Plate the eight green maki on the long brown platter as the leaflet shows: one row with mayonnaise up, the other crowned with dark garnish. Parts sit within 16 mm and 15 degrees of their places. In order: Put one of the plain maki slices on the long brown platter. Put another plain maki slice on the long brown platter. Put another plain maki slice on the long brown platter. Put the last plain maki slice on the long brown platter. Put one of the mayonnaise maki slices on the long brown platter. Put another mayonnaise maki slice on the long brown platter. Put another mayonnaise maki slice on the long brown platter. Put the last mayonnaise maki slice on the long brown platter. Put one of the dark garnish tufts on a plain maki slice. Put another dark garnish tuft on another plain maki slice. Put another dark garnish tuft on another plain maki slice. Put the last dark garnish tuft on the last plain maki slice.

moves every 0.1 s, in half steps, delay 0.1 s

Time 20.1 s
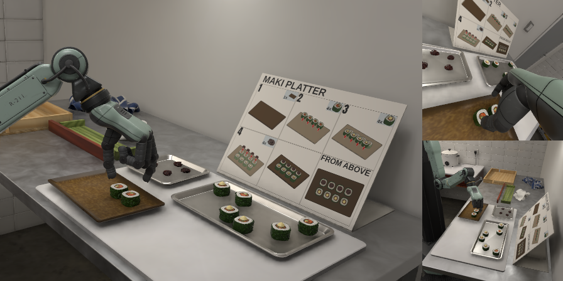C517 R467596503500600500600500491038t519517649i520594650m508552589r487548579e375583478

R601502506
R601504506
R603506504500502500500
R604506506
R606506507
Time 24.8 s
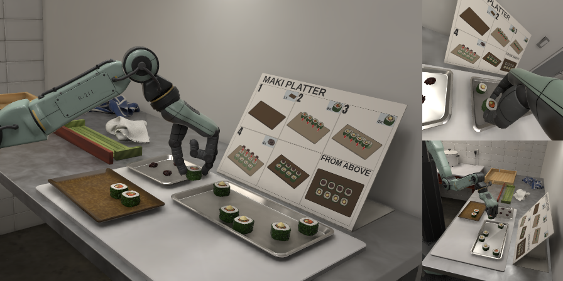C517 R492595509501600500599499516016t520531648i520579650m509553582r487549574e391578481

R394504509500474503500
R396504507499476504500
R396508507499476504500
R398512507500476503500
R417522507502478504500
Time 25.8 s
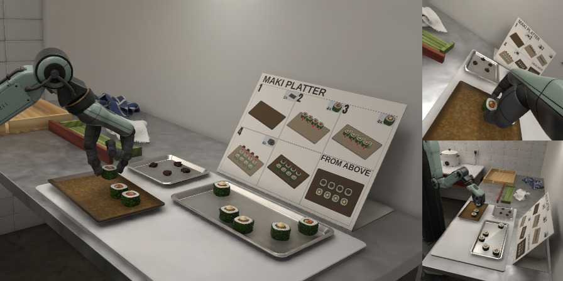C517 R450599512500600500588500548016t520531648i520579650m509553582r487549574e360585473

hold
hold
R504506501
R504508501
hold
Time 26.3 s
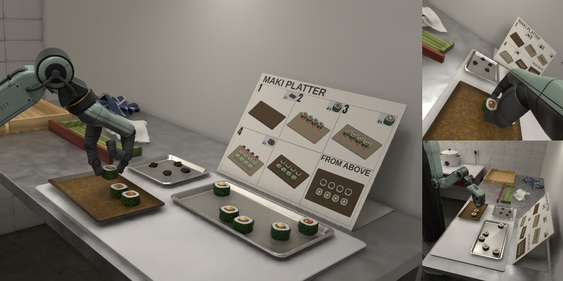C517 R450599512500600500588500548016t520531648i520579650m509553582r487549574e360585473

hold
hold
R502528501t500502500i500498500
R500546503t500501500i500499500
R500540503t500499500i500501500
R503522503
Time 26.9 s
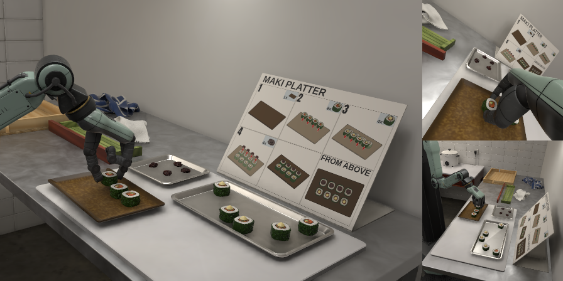C517 R450605512499600500588501548016t520531649i520580650m509553582r487549574e357585472

R504512501t500499500i500501500
Rt500499500i500501500
Rt500496500i499504500
R503500500t500492500i499508500m500500503r500499502
R503482500t500490500i499511500r500499504
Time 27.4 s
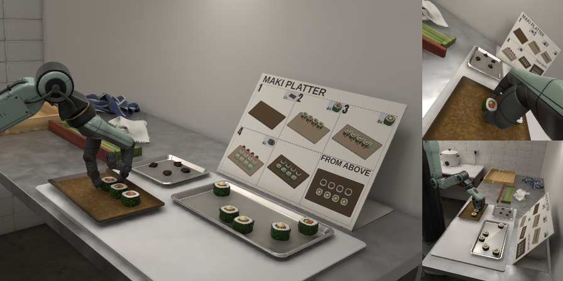C517 R450606512500600500588500548022t520527649i520584650m509553582r487549574e357585472

R503462503t500492500i500509500r500499505
R503446503m499500504
R504442501m499500504
R504466501i500501500
R504492501
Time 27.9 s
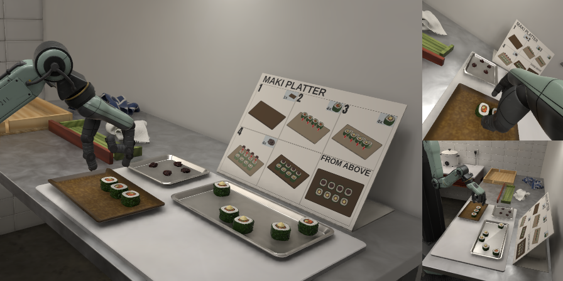C517 R450593512500600500588500548036t519518649i520594650m508552589r487548579e363585474

Rm500500501
Rr500500501
B501500500
B509500500
B521500500
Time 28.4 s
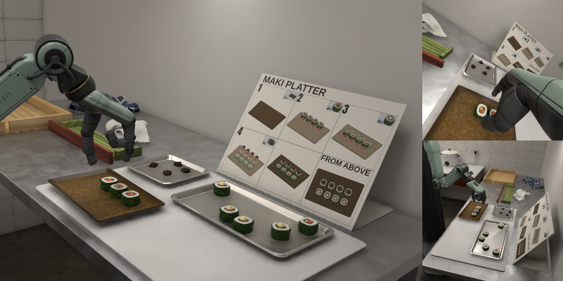C517 R450592512500600500588500548037t520517649i520595650m508552590r487548580e365585474

B530500500
R510510503 B530500500
B520500500
hold
hold
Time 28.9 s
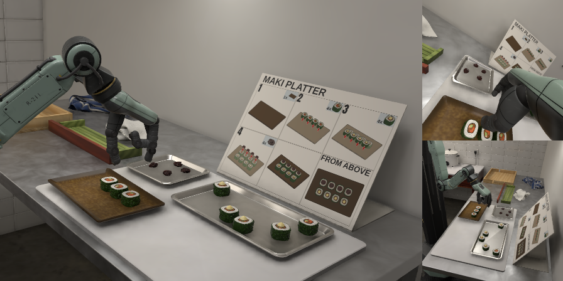C517 R463593517499600500588501548037t520518649i520595650m508552590r487548580e376585478

hold
hold
hold
hold
hold
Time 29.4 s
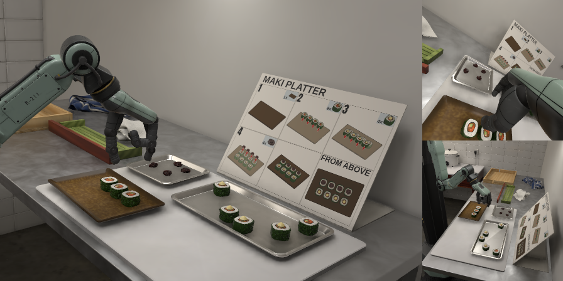C517 R462593516499600500588501548037t520518649i520595650m508552590r487548580e376585478

hold
hold
hold
R528504492500504500500
R553504479500510500500
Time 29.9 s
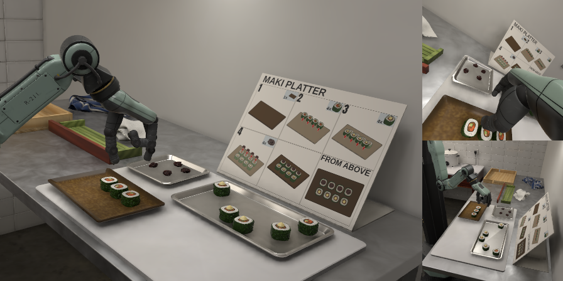C517 R462592516500600500588500548037t520518649i520595650m508552590r487548580e377585478

R577506470500516500500
R592508467500518500500
R599510465500520500500
R600510463498520499500
R600508461498520499500
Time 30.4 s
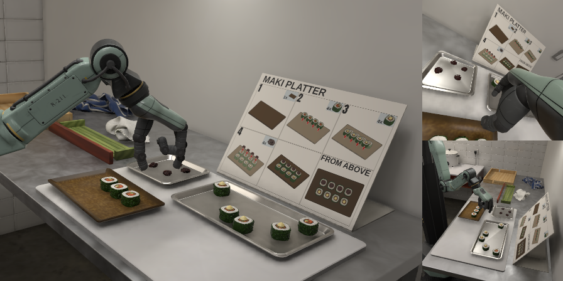C517 R484593506499600500594501533037t520518649i520595650m508552590r487548580e393582480

R600506461500520497500
R601508462500522497500
R601508462498522499500
R603508463500520497500
R603508463500520497500
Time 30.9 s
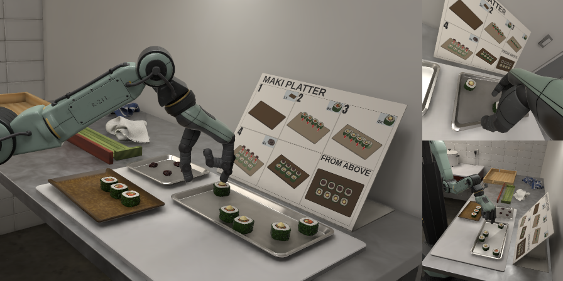C517 R510594495499600500599501514037t520518649i520595650m508552590r487548580e412574480

R601508462500520497500
R604508462500520497500
R606510463500522497500
R609518463498522499500
R601534462497520503500
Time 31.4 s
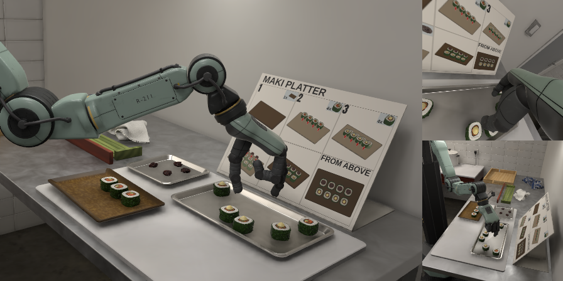C517 R536594484499600500600501495037t520518649i520595650m508552590r487548580e433561478

R590552463498520506500
R568570471498516509500
R543584479498512512500
R515584489499508514500
R495578496
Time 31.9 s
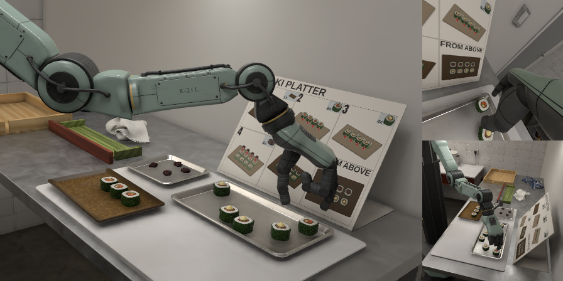C517 R556596476500600500598500481037t520518649i520595650m508552590r487548580e447546477

hold
hold
hold
hold
R492590504500500516500t500503500i500496500
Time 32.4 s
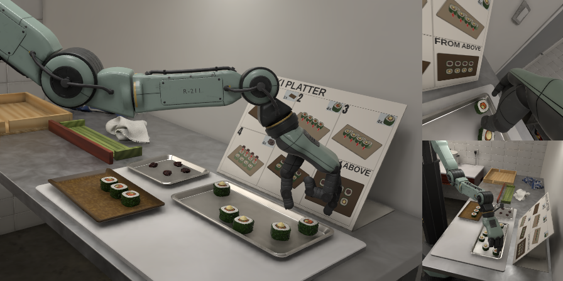C517 R556598476500600500598500480037t520518649i520595650m508552590r487548580e447546477

R492614506499500517500t500505500i500495500
R488624505499500520500i500495500
R477628502t500504500i500494500
R470626499t500504500i500494500
R466620498i500494500
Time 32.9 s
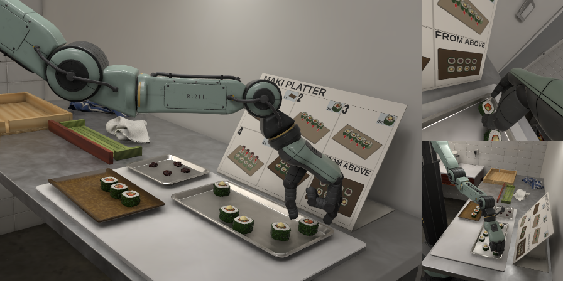C517 R559605477501600500598499481028t520523649i520588650m508552590r487548580e449543478

R467610499t500504500i500494500
Rt500504500i500494500
Rt500504500i501494500
Rt500504500i501494500
Rt500502500i500496499m500500499r500500499
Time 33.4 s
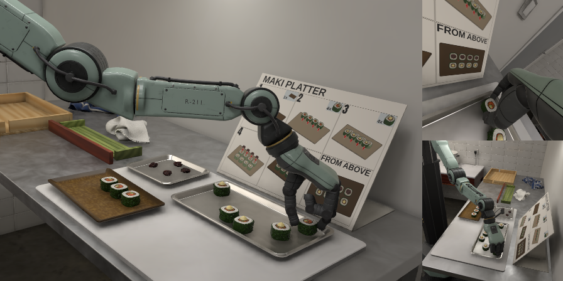C517 R558607477501600500598499481020t520528649i520581651m508552590r487548580e449543478

Rt500503499i500496498m500500497r500500497
Rm500500496r500500496
Ri500497499m500500496r500500496
Rm500500496r500501497
hold
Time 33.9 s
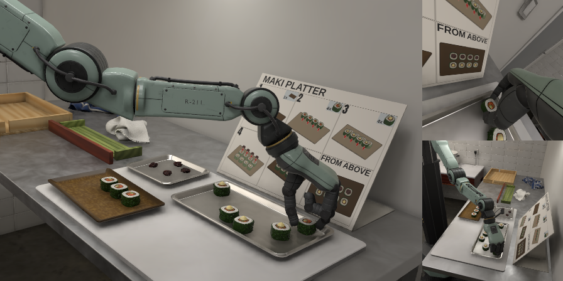C517 R558607477501600500598499481019t519528648i520579650m508553585r487548575e449544478

R471596497
R473594496
R474594497
hold
hold
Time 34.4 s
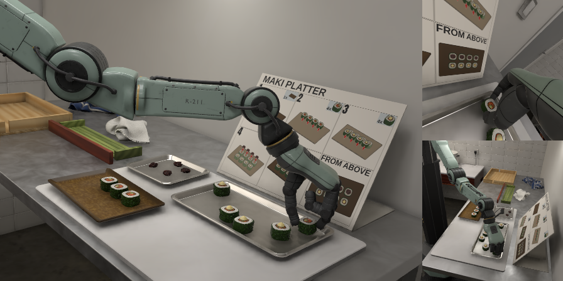C517 R558607477501600500598499481019t519528648i520579650m508553583r487549574e449543478

hold
R474558500499502520500
R477520502499500517500
R461504512500500513500
R444498521498500509500
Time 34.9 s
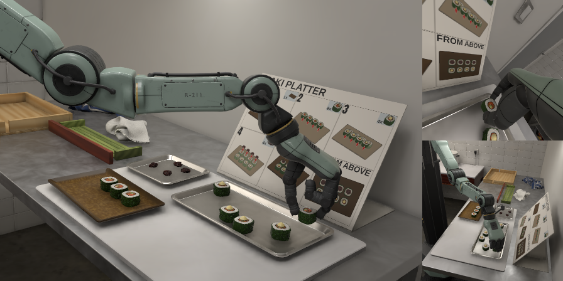C517 R555598478501600500598500481018t519528648i520579650m508553583r487549574e446548478

R429498527499500507500
R421494533500498503500
R408492536500498500500
R403494539t501503500i500498500m500500499r500500499
R401502538
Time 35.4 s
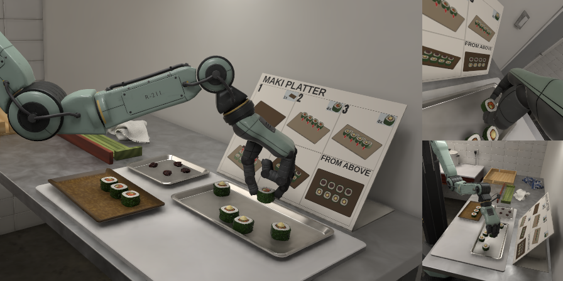C517 R531594487501600500598499481018t520528648i520579650m508553583r487549574e425567482

R404506538500498503500
R405506536t501504499i501496499
R404504538
R403504539
R403504536500498503500
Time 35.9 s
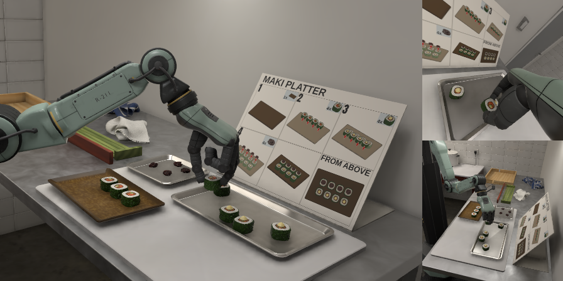C517 R503594498501600500598499482017t520529648i521578650m508553582r487549573e403578484

R403504536
R404504538
R404504538501498506500
R403506536
R403506536500498503500
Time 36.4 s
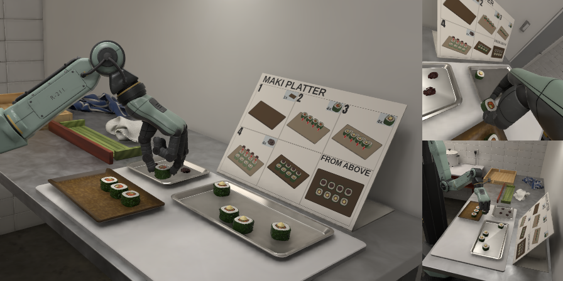C517 R475594508500600500599500484017t520529648i521578650m508553582r487549573e383584482

R401504538
R401504538
R404508538
R416516532500498503500
R437524523
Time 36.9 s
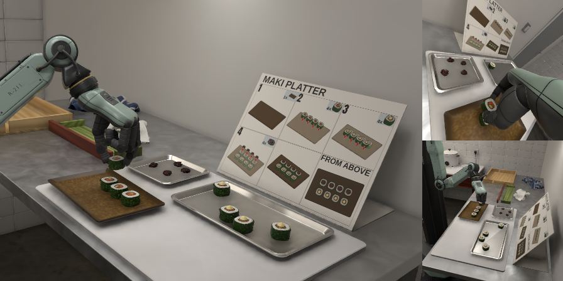C517 R449596518501600500599499485017t520529648i521578650m508553582r487549573e367585475

R462524515
R484516510
hold
hold
hold
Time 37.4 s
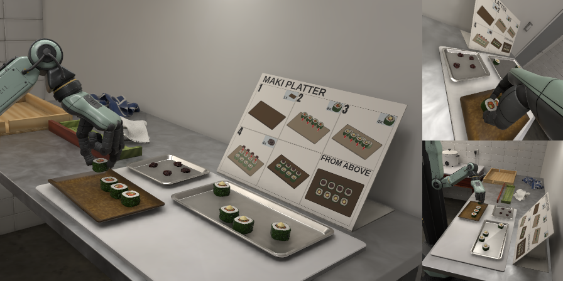C517 R443598520500600500599500485017t520529648i521578650m508553582r487549573e364585472

hold
hold
R500508503
R501508506
hold
hold
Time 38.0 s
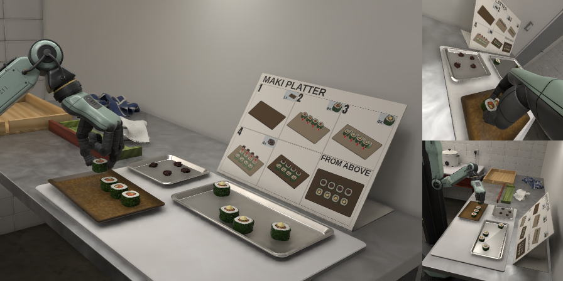C517 R443598521500600500599500485017t520529648i521578650m508553582r487549573e364585472

R500528500t501503500i500497500
R497546500t500501500i500499500
R499540502t500499500i500500499
R502524501i500501500
R503512503t500499500i500501500
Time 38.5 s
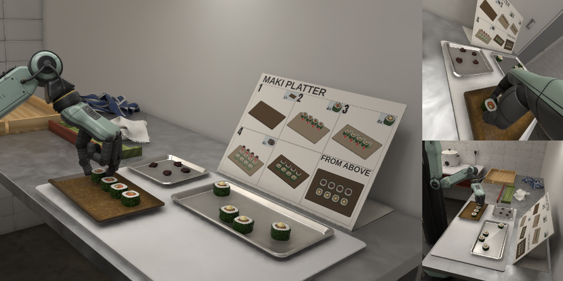C517 R442605520500600500599500485019t520528648i521579650m508552582r487549573e361585470

Rt500499500i500501500
Rt500498500i500502500
R502500501t500495500i499506500m500500501r500500501
R504484501t500491500i499511500m500500503r500499503
R513468497t500490500i499512500m500499504r500499505
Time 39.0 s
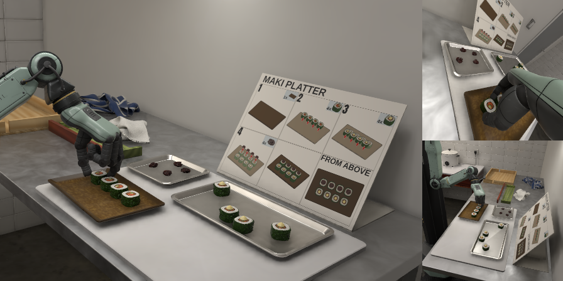C517 R442603520500600500599500485028t520523648i520586650m508552583r487549575e361585470

R538464482500502500500t499494500m500500505
R564470467500506500500t500499500m500500504r500500503
R578482458499508502500t500501500
R587496455497508500500m500500502
R591502453498510499500
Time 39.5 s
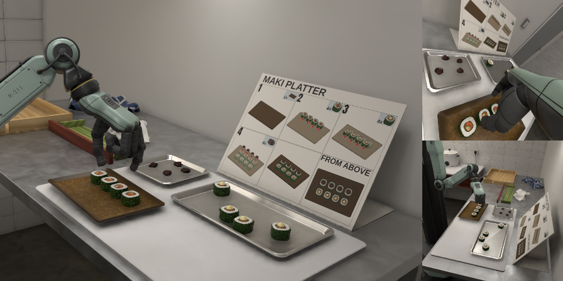C517 R459596510499600500598501480036t520518648i520594650m508552589r487548579e371585478

R591504453498510499500
R591506453498510499500
R591506453498510499500
R591506453498510499500
R592506451500510497500
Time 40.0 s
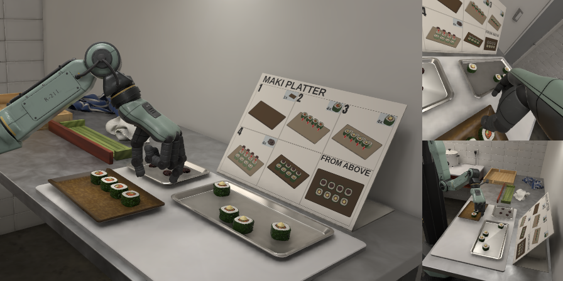C517 R483596496498600501596502471036t520518648i520594650m508552590r487548579e388583482

R592508451498510496500
R592506451497510497500
R592506451498510499500
R593508453500510497500
R593510453500510497500
